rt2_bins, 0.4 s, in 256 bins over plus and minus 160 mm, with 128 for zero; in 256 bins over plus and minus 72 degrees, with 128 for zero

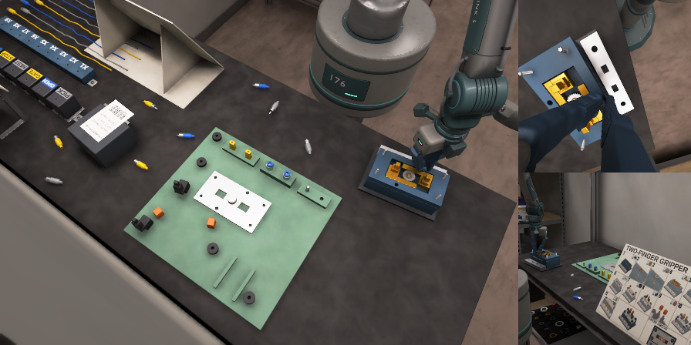R 381 293 76, -3 3 -100, -76 65 5, 6. Base. Camera 948 195 810, -41 -27 -87, -53 85 -1

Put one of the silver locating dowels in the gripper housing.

0 128 128 128 129 128 128 194 128 128 128
